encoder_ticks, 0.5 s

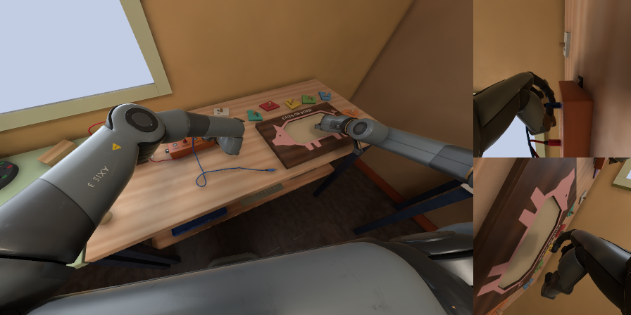R joints 8 88 -35 86 -67 2 68, 605 -526 118, 69 -61 -40, 54 79 -28, 28, tips 17 16 108, 27 77 109, 6 44 75, -13 40 66. L joints 90 8 -114 55 -146 81 -112, 684 62 64, 34 78 -53, -93 21 -30, 0, tips 13 -36 106, 25 -56 109, 6 -45 63, -14 -43 56. Torso joints 756. Base. Head -9 53. Camera 120 -12 600, 59 -9 -80, -16 -99 0
2138,3052,1650,3023,1288,2071,2822,28,17,16,108,27,77,109,6,44,75,-13,40,66,3067,2134,751,2670,392,2967,777,0,13,-36,106,25,-56,109,6,-45,63,-14,-43,56,756,0,0,2048,1946,2655

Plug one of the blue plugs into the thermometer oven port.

2148,3056,1639,3024,1287,2070,2828,28,17,16,108,27,77,109,6,43,75,-13,40,66,3072,2138,752,2677,400,2964,771,0,20,-51,99,24,-39,98,6,-45,63,-14,-44,57,755,0,0,2048,1946,2655
